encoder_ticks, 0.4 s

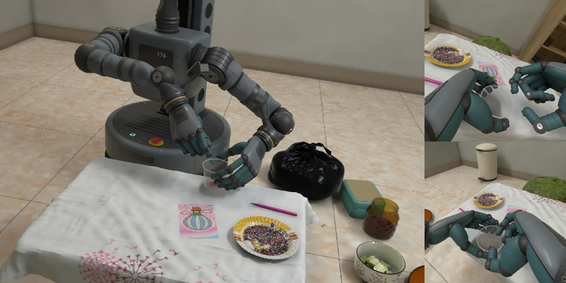R joints 95 -16 -89 72 -108 45 -101, 372 327 86, -29 51 -81, 87 50 1, 15, tips 17 26 107, 17 68 108, 6 44 74, -10 41 66, -22 39 59. L joints -33 46 52 117 93 -55 37, 386 351 53, 43 -75 -50, -87 -50 0, 64, tips 15 -7 124, 21 -86 125, 4 -86 125, -12 -82 122, -27 -82 109. Torso joints 45. Camera 1300 714 620, -83 -34 -45, -43 90 9
3127,1865,1040,2863,824,2562,898,15,17,26,107,17,68,108,6,44,74,-10,41,66,-22,39,59,1678,2567,2637,3377,3107,1427,2467,64,15,-7,124,21,-86,125,4,-86,125,-12,-82,122,-27,-82,109,45

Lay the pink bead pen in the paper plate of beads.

3263,1960,1066,3071,860,2730,961,15,17,26,107,17,68,108,6,44,74,-10,41,66,-21,39,59,1674,2568,2684,3353,3143,1387,2441,83,15,3,124,21,-96,125,4,-96,125,-12,-97,122,-27,-95,107,45
